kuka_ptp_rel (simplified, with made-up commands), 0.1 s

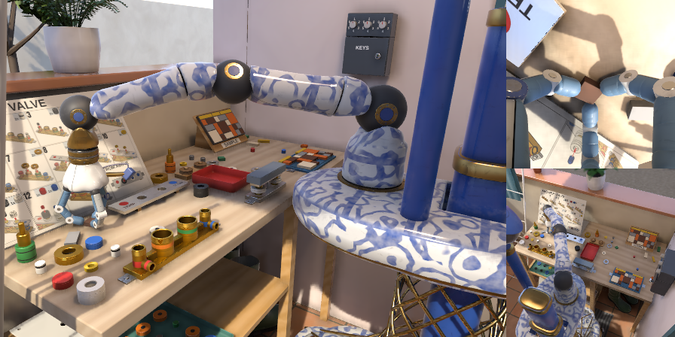R joints -26 76 39 38 -40 73 -57, 579 398 785, 2 1 -100, -29 96 0, 24, tips 0 -20 132, 17 10 133, -18 9 133. Torso joints 486. Base. Camera -123 893 1193, 47 -82 -32, -86 -50 3

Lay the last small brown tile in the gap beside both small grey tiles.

GRIP(8.4)
